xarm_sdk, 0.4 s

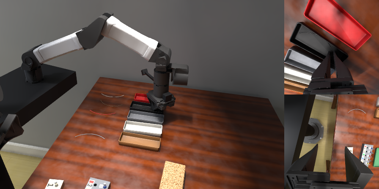R 274 -15 163, 2 34 -94, 97 21 10, 75. L 538 426 20, 6 2 -100, 61 79 5, 10. Camera 739 -307 573, -28 79 -54, 93 36 5
right.set_servo_cartesian([274.3, -15.2, 162.6, 173.9, -19.0, 104.1])
right.set_gripper_position(850)
left.set_servo_cartesian([538.3, 426.4, 19.5, 177.0, 1.8, 142.4])
left.set_gripper_position(112)

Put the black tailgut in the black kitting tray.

right.set_servo_cartesian([274.3, -15.3, 162.6, 173.9, -19.0, 104.1])
left.set_servo_cartesian([506.5, 419.1, 73.8, 166.4, 10.8, 141.4])
left.set_gripper_position(452)
